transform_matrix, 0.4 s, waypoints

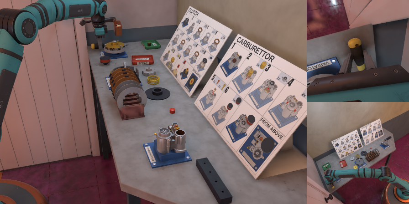R 574 812 23, -1 22 -97, -5 97 22, 33. Camera 527 -830 581, 18 85 -50, 98 -21 0
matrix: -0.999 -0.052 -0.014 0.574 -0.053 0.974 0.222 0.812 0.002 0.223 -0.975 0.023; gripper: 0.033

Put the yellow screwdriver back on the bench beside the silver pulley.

matrix: -0.999 -0.052 -0.012 0.574 -0.054 0.974 0.222 0.812 0.000 0.222 -0.975 0.021; gripper: 0.046
